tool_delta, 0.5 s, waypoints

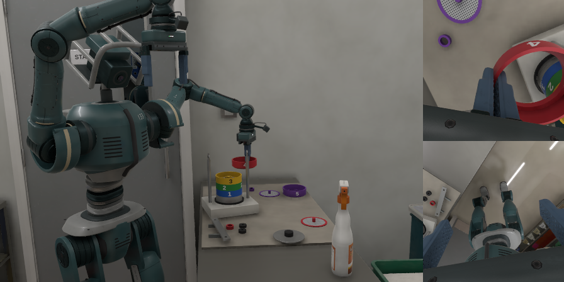R -114 29 1024, 0 100 0, -65 0 -76, 110. L 148 403 1741, 1 100 0, -38 1 -92, 3. Base. Camera 601, -1 18 98, 100 3 0

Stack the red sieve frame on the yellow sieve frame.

R500500500 L462596488500499498497 B500500500
